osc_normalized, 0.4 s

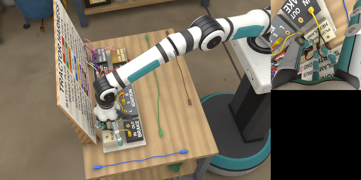R 797 190 112, 9 0 -100, 100 0 9, 32, tips 0 -22 147, 113 -37 129, 15 21 147, -14 19 147, -113 -37 129. Base. Camera 731 747 1171, -6 -55 -84, -98 18 -5

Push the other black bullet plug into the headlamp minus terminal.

[0.083, -0.004, -0.001, 0.000, 0.000, 0.000, 0.83, 0.000, 0.046, -0.006, 0.000, 0.000, 0.000, -0.030, -0.040, -0.005, 0.027, -0.040, -0.005, 0.000, 0.000, 0.000, 0.000, 0.000, 0.000]
